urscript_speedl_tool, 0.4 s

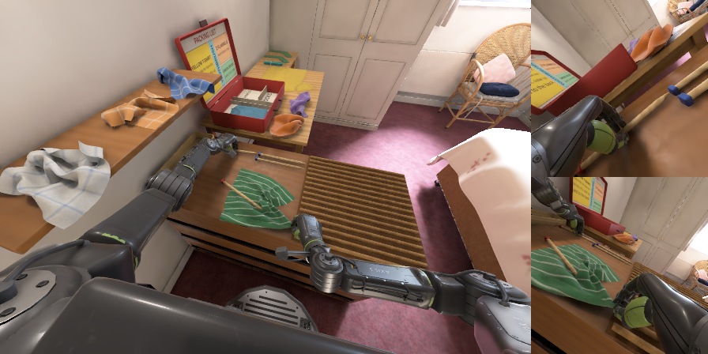R 100 588 260, -21 91 34, 18 -31 93, 0, tips 15 45 122, 21 56 125, 4 56 124, -13 52 122, -28 54 109. L -159 606 690, 14 93 35, -33 38 -86, 7, tips 16 -35 124, 21 -58 126, 4 -56 125, -13 -52 121, -28 -53 110. Base. Head 12 50. Camera 1315, 0 77 64, 100 0 0

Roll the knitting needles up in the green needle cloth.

speedl(in_tool([0.000, 0.000, 0.000, 0.00, 0.00, 0.00]), a=5) # right
rq_move(255) # right
set_thumb([0.000, 0.000, 0.000]) # right
set_index([0.000, 0.000, 0.000]) # right
set_middle([0.000, 0.000, 0.000]) # right
set_ring([0.000, 0.000, 0.000]) # right
set_little([0.000, 0.000, 0.000]) # right
speedl(in_tool([0.000, 0.000, -0.003, 0.00, 0.00, 0.00]), a=5) # left
rq_move(255) # left
set_thumb([0.000, 0.000, 0.000]) # left
set_index([0.000, 0.000, 0.000]) # left
set_middle([0.000, 0.000, 0.000]) # left
set_ring([0.000, 0.000, 0.000]) # left
set_little([0.000, 0.000, 0.000]) # left
set_base([0.000, 0.000, 0.000])
set_head([0.00, 0.00])
